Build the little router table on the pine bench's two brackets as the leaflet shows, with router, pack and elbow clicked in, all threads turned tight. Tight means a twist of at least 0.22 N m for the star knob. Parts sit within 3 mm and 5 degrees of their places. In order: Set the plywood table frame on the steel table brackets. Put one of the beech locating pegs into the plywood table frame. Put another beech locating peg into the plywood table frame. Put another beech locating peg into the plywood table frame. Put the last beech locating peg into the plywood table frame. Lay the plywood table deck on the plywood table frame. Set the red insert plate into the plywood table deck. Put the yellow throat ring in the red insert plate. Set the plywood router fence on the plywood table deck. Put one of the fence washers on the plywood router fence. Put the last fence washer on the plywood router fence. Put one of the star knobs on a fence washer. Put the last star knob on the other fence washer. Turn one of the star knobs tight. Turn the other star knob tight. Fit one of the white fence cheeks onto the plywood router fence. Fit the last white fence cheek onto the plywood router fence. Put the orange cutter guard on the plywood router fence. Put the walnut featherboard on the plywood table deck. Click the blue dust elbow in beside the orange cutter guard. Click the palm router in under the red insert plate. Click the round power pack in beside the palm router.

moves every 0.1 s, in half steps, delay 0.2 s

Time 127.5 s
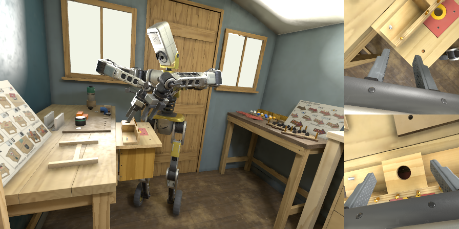C514 R442568485454587483468503595096e399501510 L475558448459589520562510578042e556503477

R500460500500500500460e504464508
R500480500500500500483e507474504
R500494500e504492501
hold
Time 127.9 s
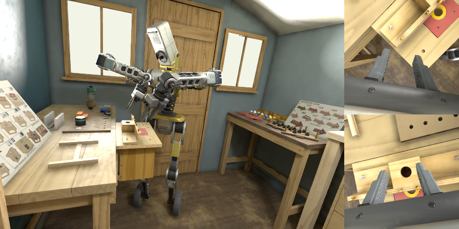C514 R442559485455587482468503595043e399494511 L475558448459589520562510578042e556502477

hold
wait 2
B499500497
B499500488
B500500476
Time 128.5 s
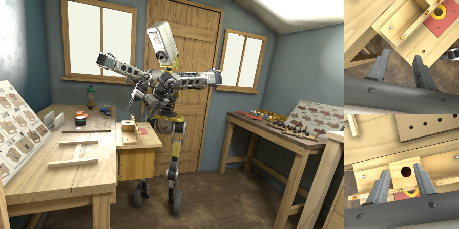C514 R442559485454587482468503595043e399494512 L475558448459589520562510578042e556502477

R497500501 B501500463
B501500451
R497500501 L497500501 B500500441
R497500501500502500500 B500500434
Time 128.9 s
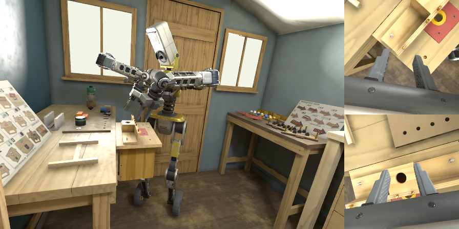C514 R435559490453587486477503597043e393494522 L464558450461589524568510573042e546502471

L497500501 B501500428
B501500425
B500500423
B500500424
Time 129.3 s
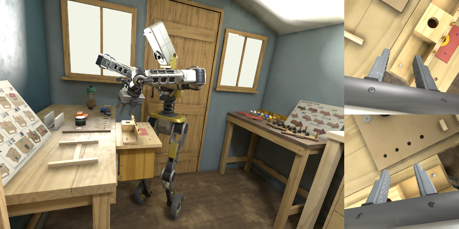C514 R419559504451587497498503600043e384494545 L439558459467589531581510557042e523502463

B501500428
B501500434
B500500441
B500500450
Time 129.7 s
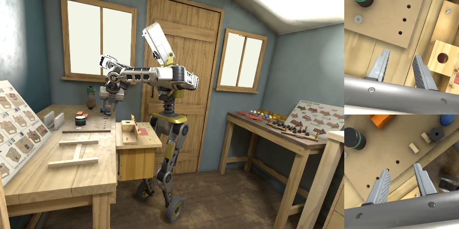C514 R404559525452587509522503597043e381494570 L413558476476589538593510535042e498502460

B500500462
R501500498 L501500498 B500500474
L501500496 B500500487
R503500497502498501500 L503500497 B499500491
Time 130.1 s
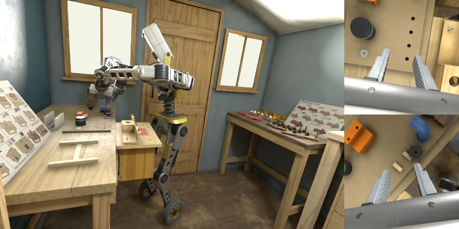C514 R399559536453587514533503594043e381494584 L402558487480589541596510524042e484502460

B497500483
R499500502500500500500 L499500502 B494500466
B490500451
B488501439
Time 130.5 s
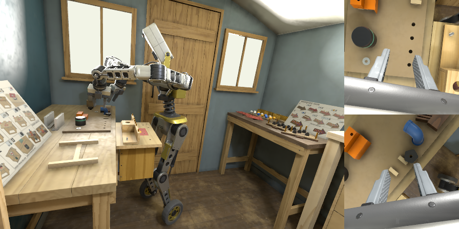C514 R399559540454587517537502593043e383494591 L400558491482589542597510520042e479503462

B487501433
L500500500 B487501433
B487501438
B489500446
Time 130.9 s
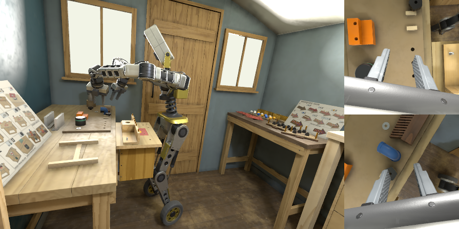C514 R398559562458587525554502584043e393494615 L390558513490589545599510502042e463503470

B492500459
B496500476
R499500497
L502500494
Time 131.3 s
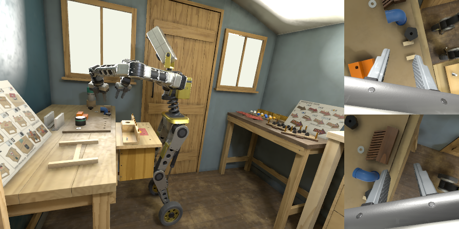C514 R401559580462587530565502576043e402494630 L386558533497589545599510487042e453503478

L501500496
hold
R500500500
hold
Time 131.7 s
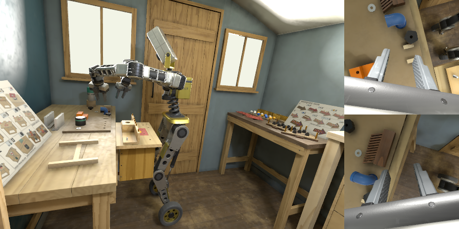C514 R401559580462587531566502575043e402494630 L386558532497589545599510487042e453503477

hold
R479496488500490494500
R453496477500480487500
R433500473502472482500
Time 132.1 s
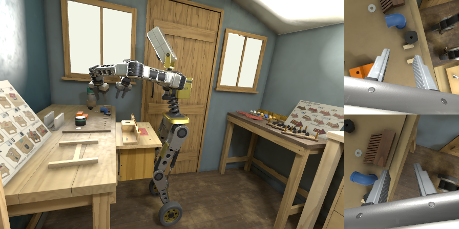C514 R400559579463588530564501577043e402494630 L386558533497589545599510487042e453503477

R422506473501466479500
R415512475498462476500
R413520476496460473500
R414528479497460472500e494526492
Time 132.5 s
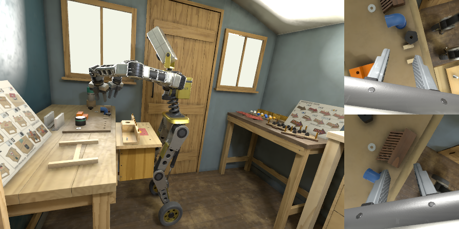C514 R381560573473594521540492591043e402497632 L386558533497589545599510487042e453503477

R420534481493460470500e493530483
R430544482489460471500e493540483
R442552484486460472500e494542479
R462552489484468478500
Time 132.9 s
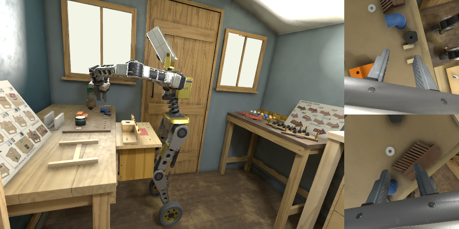C514 R365569569490599509510492599043e400505630 L386558533497589545599510487042e453502477

R481546494484476484500
R495528496491488490500
R498510499497496497500
R501500498
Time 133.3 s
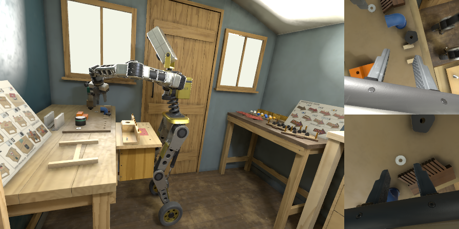C514 R361576568500600500495500600043e400512628 L386558533497589545599510487042e453503477

hold
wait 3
R498498499
hold
hold
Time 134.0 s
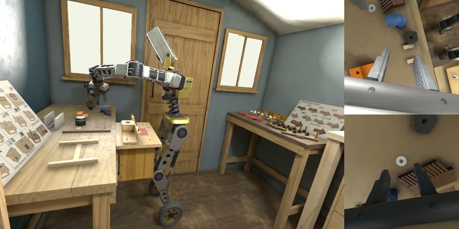C514 R361576568500600500495500600043e400512628 L386558533497589545599510487042e453503477

hold
R501530498 L496504469494496498500
R501556496 L489510433486494497500
R501564498 L486518404482490498500
